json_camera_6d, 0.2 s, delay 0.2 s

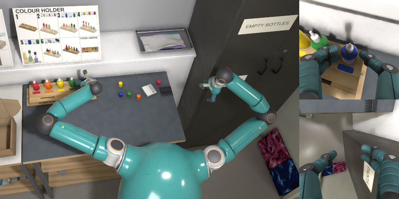R 300 -33 1637, -16 32 93, -16 -94 30, 53, tips 0 -36 145, 12 34 147, -12 34 147. L -369 -104 1780, -42 -20 88, 88 -32 34, 44, tips 0 31 145, 12 -30 147, -12 -30 146. Base. Camera 1526, 11 -55 -83
{"right": {"position": [0.300, -0.033, 1.637], "rotation": [-0.973, 0.105, -0.205, -0.164, -0.941, 0.296], "gripper": 0.053, "thumb": [0.000, -0.036, 0.145], "index": [0.012, 0.034, 0.147], "middle": [-0.012, 0.034, 0.147]}, "left": {"position": [-0.369, -0.104, 1.780], "rotation": [-0.215, -0.924, -0.315, 0.882, -0.322, 0.344], "gripper": 0.044, "thumb": [0.000, 0.031, 0.145], "index": [0.012, -0.030, 0.147], "middle": [-0.012, -0.030, 0.146]}, "base": [0.000, 0.000, 0.000]}

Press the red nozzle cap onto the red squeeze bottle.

{"right": {"position": [0.300, -0.033, 1.637], "rotation": [-0.973, 0.105, -0.205, -0.164, -0.941, 0.296], "gripper": 0.053, "thumb": [0.000, -0.035, 0.145], "index": [0.012, 0.034, 0.147], "middle": [-0.012, 0.034, 0.147]}, "left": {"position": [-0.361, -0.105, 1.759], "rotation": [-0.215, -0.924, -0.315, 0.882, -0.322, 0.344], "gripper": 0.044, "thumb": [0.000, 0.032, 0.145], "index": [0.012, -0.030, 0.147], "middle": [-0.012, -0.030, 0.146]}, "base": [0.000, 0.000, 0.000]}
